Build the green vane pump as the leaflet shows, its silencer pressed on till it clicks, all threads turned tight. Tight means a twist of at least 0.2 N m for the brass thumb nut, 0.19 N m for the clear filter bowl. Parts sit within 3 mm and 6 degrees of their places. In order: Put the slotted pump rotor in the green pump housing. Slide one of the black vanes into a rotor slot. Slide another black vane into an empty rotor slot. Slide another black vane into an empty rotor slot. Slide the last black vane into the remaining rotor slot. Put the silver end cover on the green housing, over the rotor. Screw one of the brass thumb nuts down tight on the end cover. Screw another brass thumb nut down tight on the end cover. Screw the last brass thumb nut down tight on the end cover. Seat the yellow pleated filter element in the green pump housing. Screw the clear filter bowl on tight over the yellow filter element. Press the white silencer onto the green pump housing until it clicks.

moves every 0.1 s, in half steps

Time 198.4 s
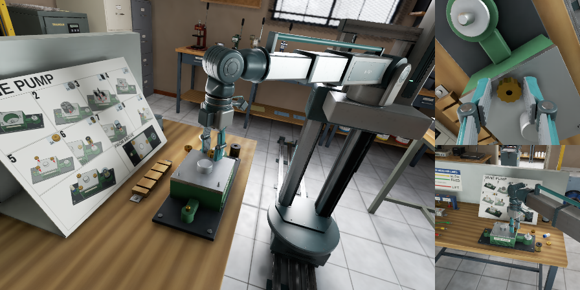C530 R504578375500600501571500430036e525522388

R500500500500456500500
R500500500500414500500
R500500500500378500500
R500500500500362500500
R500500500500356498500
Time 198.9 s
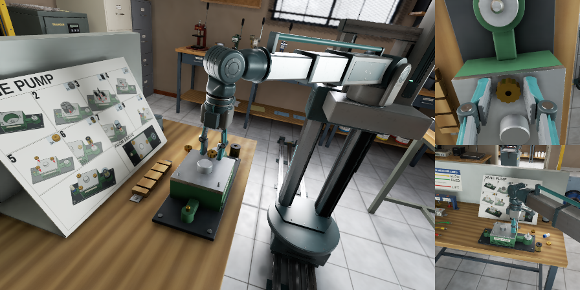C530 R504578375499600500597501475036e525522388

R500500500500354498500
R500500500500352498500
R500498500500352498500
R500498500500352500500
R500498500500352500500
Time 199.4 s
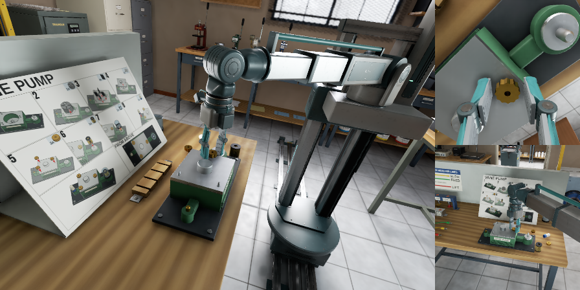C530 R504578375500600500581500558036e525521388

R500500500500352500500
R500500500500352498500
R500500500500352498500
R500500500500352498500
R500500500500352498500
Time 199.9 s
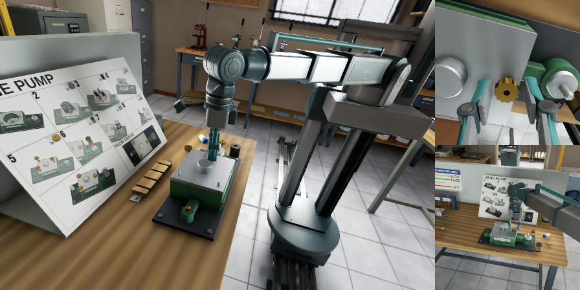C530 R504578375500600500497500600036e525521388

R500500500500358500500
R500500500500394500500
hold
hold
R500500500500492500464
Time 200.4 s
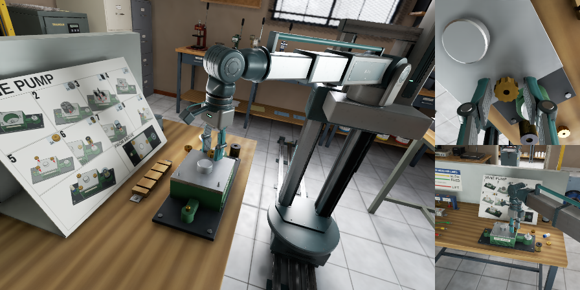C530 R504578375500600500430500571036e525521389

hold
hold
hold
hold
hold
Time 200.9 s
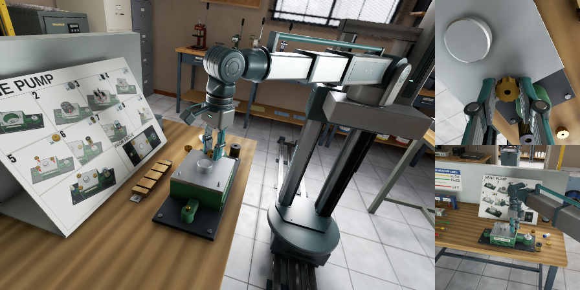C530 R504578375500600500429500570025e525521388

hold
hold
R498500500500540500500
R498500500500578500500
R498500500500612500500
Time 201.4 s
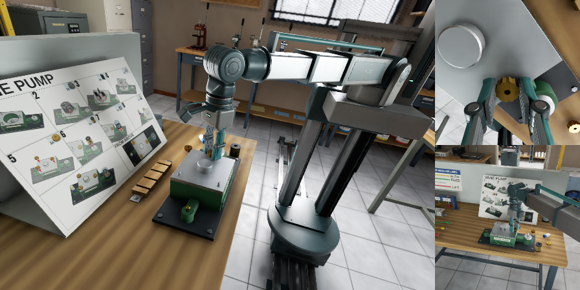C530 R504578375500600500445500584025e525521388

R498500502500626500500
R498500502500632500500
R498500502500634502500
R498500502500634502500
R498500502500634502500
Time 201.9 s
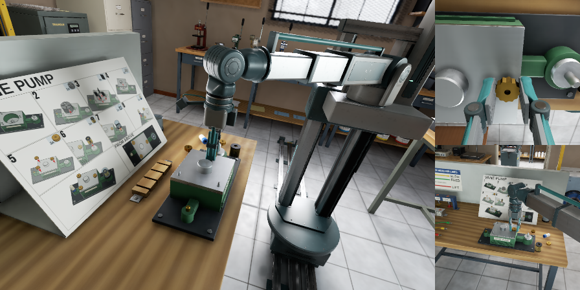C530 R504578375500600500528500596025e525521388

R498500502500634502500
R498500502500634502500
R498500502500634502500
R498500502500632502500
R498500502500620502500
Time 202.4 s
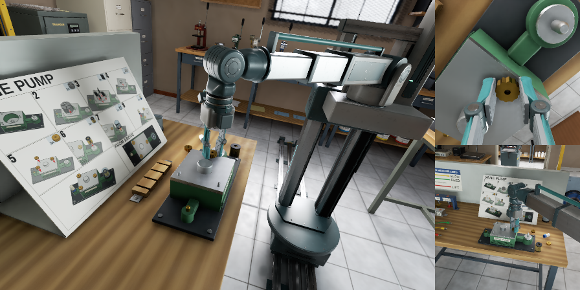C530 R504578375500600500591500541025e525521388

R498500502500608502500
R498500502502596502500
R498500502502586500500
R498500502502564500500
R498500500500540500500
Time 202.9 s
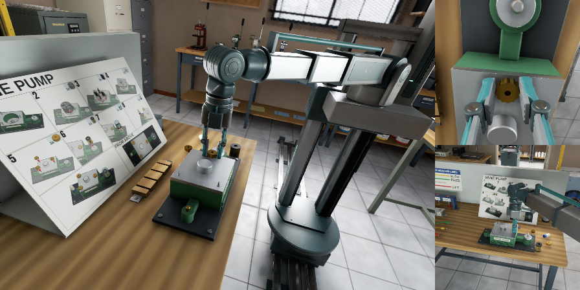C530 R504578375500600501599500486026e525521388

hold
hold
hold
hold
R498500500500502502512
hold
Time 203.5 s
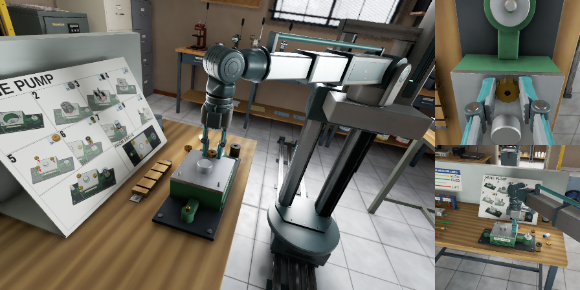C530 R504578375500600500598500481025e525521388

hold
hold
R500496500500500500500
R500474500500488500500
R497452504500472500503
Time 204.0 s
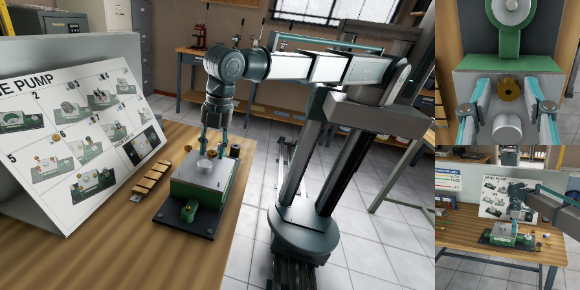C530 R504577375500600500598501482037e525521388

R491458523500436500500
R479480547500402498500
R468508570500376498500
R462526581500364498500
R459536587500360500500
